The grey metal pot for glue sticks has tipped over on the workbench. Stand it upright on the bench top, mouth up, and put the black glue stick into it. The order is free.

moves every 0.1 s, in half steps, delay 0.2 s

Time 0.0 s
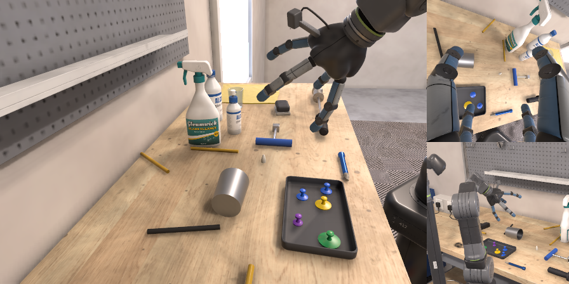C527 R538542388451572550578510562150t500414647i586500647m500586647r414500647e653497393

hold
R489504500499496498500t500506500i494500500m500494500r506500500
R477512500498490494500t500512500i489500500m500489500r511500500
R462520502494476490500t500511500i489500500m500489500r511500500
R455524500491460482500t500509499i490500499m500490499r510500499
R451524502488442479500t500506500i496500500m500496500r504500500
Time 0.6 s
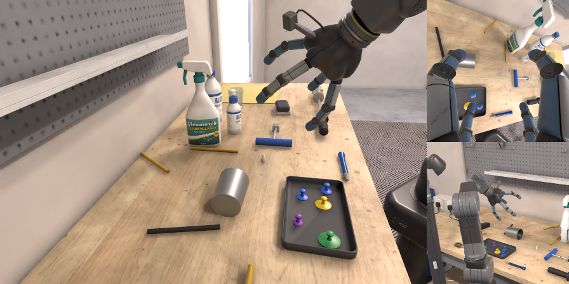C527 R536544388451573548576509564138t500423647i577500647m500577647r423500647e652497393

R449526500487432477500t500504500i496500500m500496500r504500500
R458524503487438482500t500497501i495500501m500495501r505500501
R468518501489454489500t500501501i488500501m500488501r512500501
R481510501493468494500t500501500i499500500m500499500r501500500
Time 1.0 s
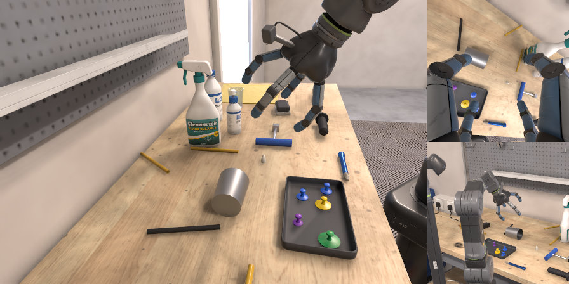C527 R528548388449581528555506583125t500430647i571500647m500571647r429500647e648496395

R485510499495476498500t500504500i497500500m500497500r503500500e489500517
R487510499497478497500t500501499i505500499m500505499r495500499e487500528
R487510499495480498500i504500499m500504499r496500499e483502539
R487508499496480495500e482504541
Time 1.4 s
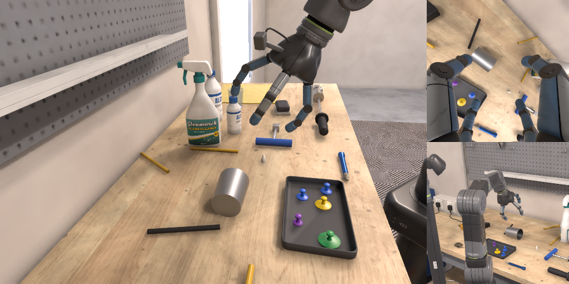C527 R523551387449585510532508595118t500431647i565500647m500565647r435500647e646496396

R487510501494478496500e480504544
R485512499495474498500e480506548
R483514500494472500500e478510554
R480514499494470500500e475512557
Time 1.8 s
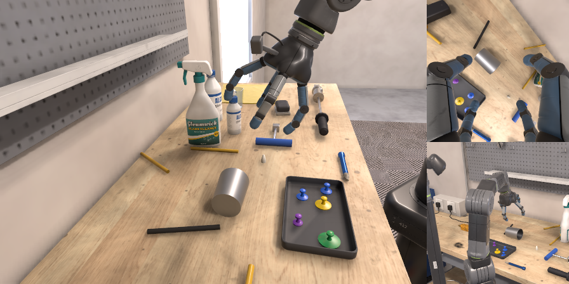C527 R521553387450587501519510598122t500431647i569500647m500569647r431500647e642496403

R483516500493470498500e472514556
R480518499493466498500e469518559
R476524499490456502500e458528580
R468532495487442505500
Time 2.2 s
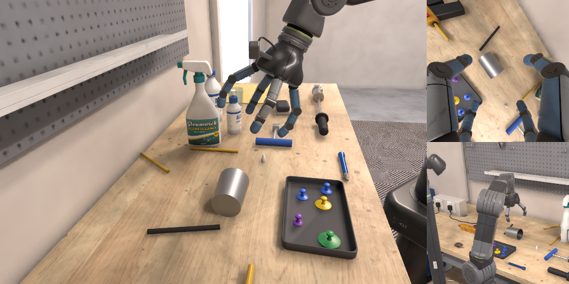C527 R518555386452587488501514599122t500431647i569500646m500569646r431500646e638498413

R466542494482432509500
R464548490482428513500
R470550488480436516500
R475550486484446515500e430610608
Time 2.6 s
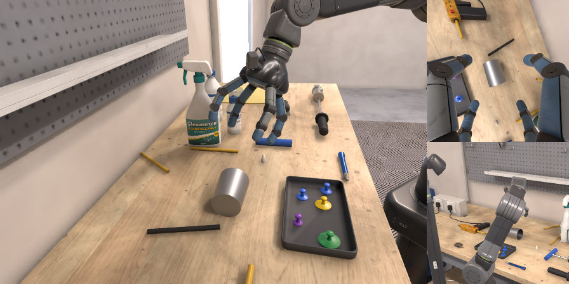C527 R512561384458583465465521591122t500431647i569500646m500569646r431500646e629505429

R481548484487464511500e442598582
R485546482492480507500e453580557
R490534485497492503500e474544527
Re487520511
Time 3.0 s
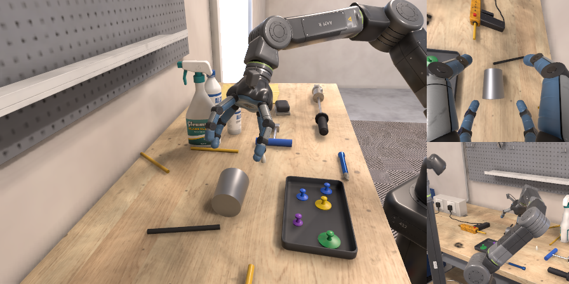C527 R508570381465576445437525574122t500431647i569500646m500569646r431500646e616524449

hold
hold
R499522498e495514510
R498546494500502500500e490532519
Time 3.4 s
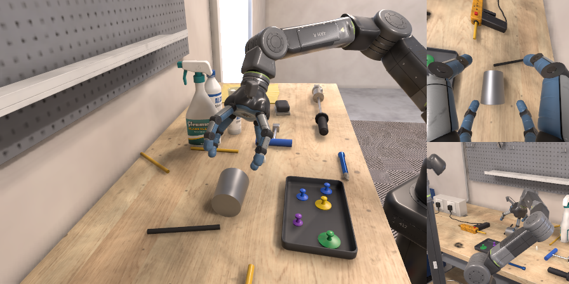C527 R507573380466575443435525572122t500431647i569500646m500569646r431500646e612530453

R497568493500502500500e483552528
R497570493e483548524
R496562495e488536518
R499548496
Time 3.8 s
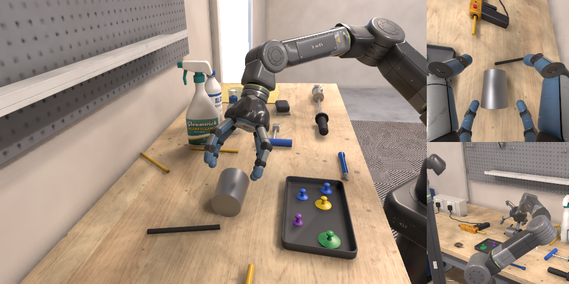C527 R507582379465575444436525573122t500431647i569500646m500569646r431500646e610534455

R499528498
R500512500
hold
hold
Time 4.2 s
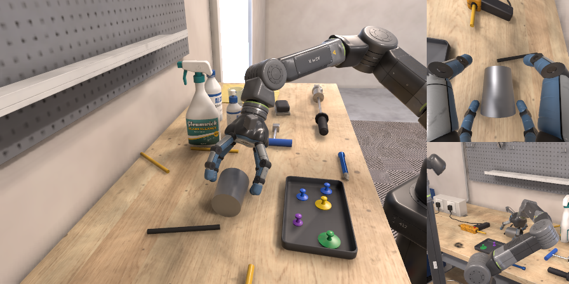C527 R506589378465575444436525573122t500431647i569500646m500569646r431500646e608540458

hold
Rm500493501r507500501
hold
Rm500493501r507500501
Rm500493500r507500500
Rm500493500r507500500
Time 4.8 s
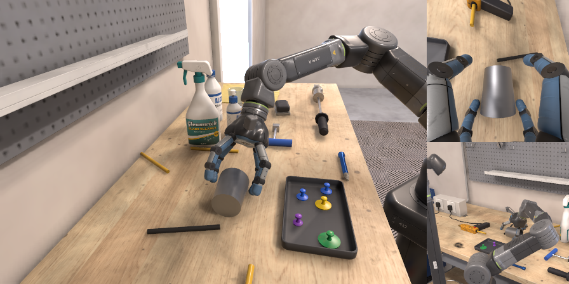C527 R506590378465575444436525573119t500431647i569500646m500566647r434500647e608540458

Rm500493500r507500500
Rm500493500r507500500
Rm499493500r507501500
Rm498495500r505502500
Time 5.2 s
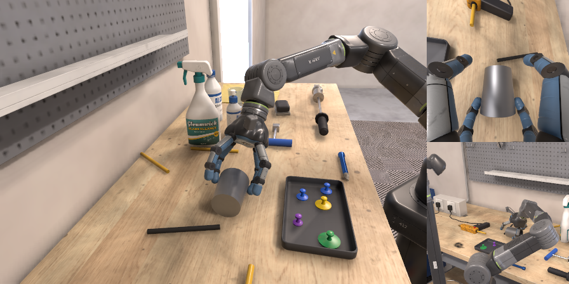C527 R506590378465575444436525573112t500431647i569500646m500559647r441500647e608540458

hold
hold
R508498514500502500500
R517494528499504498500
R522490541495510493500
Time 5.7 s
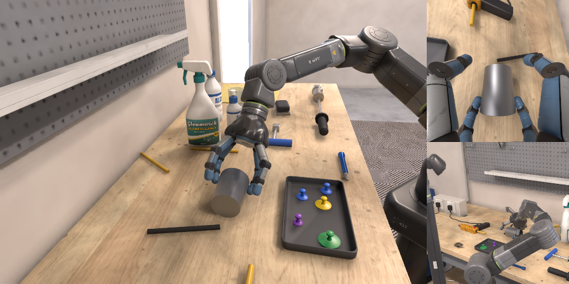C527 R506590378465575444436525573110t500431647i569500646m501557647r444498647e608540458

R518488542493516488500
R517488545490520485500
R515488544489522483500
R515486544488524481500
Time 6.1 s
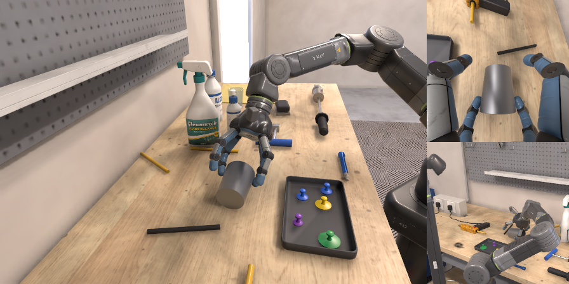C527 R510588385465575444442530576110t500431647i569500646m501557647r444498647e614540460

R515484544488524481500
R515482544489524483500e526508511
R515482544492520486500e527512513
R514478535494514490500e523508510
